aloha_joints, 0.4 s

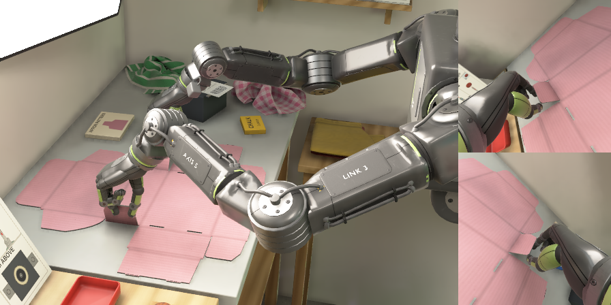R joints 57 23 -48 78 33 -78 33, 627 -150 61, -4 -2 -100, 100 6 -4, 7, tips 15 32 124, 15 63 126, 7 44 74, -10 40 66, -21 39 60. L joints 65 28 -62 77 43 -72 39, 631 153 62, -5 1 -100, -100 7 6, 8, tips 15 -31 125, 15 -64 126, 7 -44 74, -10 -40 66, -22 -40 59. Torso joints 383. Base. Camera 231 1291 856, 15 -86 -48, -98 -19 3
[1.129, 0.482, -1.076, 1.336, 0.752, -1.265, 0.678, 0.08, 0.015, -0.031, 0.125, 0.015, -0.064, 0.126, 0.007, -0.044, 0.074, -0.010, -0.040, 0.066, -0.022, -0.040, 0.059, 0.987, 0.401, -0.833, 1.369, 0.574, -1.370, 0.577, 0.07, 0.015, 0.032, 0.124, 0.015, 0.063, 0.126, 0.007, 0.044, 0.074, -0.010, 0.040, 0.066, -0.021, 0.039, 0.060, 0.383, 0.000, 0.000, 0.000]

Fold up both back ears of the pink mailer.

[1.135, 0.433, -1.050, 1.276, 0.897, -1.181, 0.498, 0.07, 0.015, -0.031, 0.125, 0.015, -0.062, 0.126, 0.007, -0.044, 0.075, -0.010, -0.040, 0.067, -0.022, -0.040, 0.059, 0.998, 0.351, -0.807, 1.312, 0.716, -1.300, 0.417, 0.06, 0.016, 0.032, 0.124, 0.016, 0.061, 0.125, 0.006, 0.044, 0.074, -0.010, 0.040, 0.066, -0.021, 0.039, 0.060, 0.383, 0.000, 0.000, 0.000]
